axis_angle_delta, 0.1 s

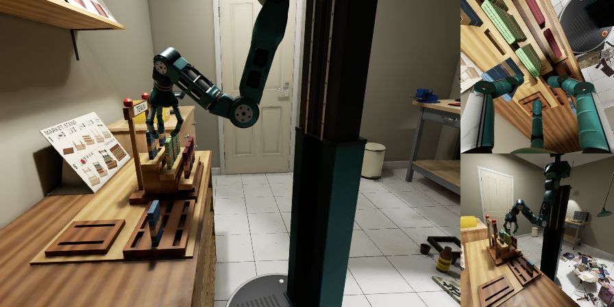R 403 -179 262, 8 -4 -100, -21 98 -6, 50, tips 0 -35 152, 25 15 152, -30 18 152. Base. Camera 418 712 472, -25 -91 -32, -96 28 -3

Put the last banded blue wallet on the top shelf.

position: 1.2 5.6 -1.7; rotation: 0.91 0.32 0.27 0.8; gripper: 5.0; index: 0.1 0.1 0.0; middle: 0.0 0.0 0.0
base: 0.0 0.0 0.0
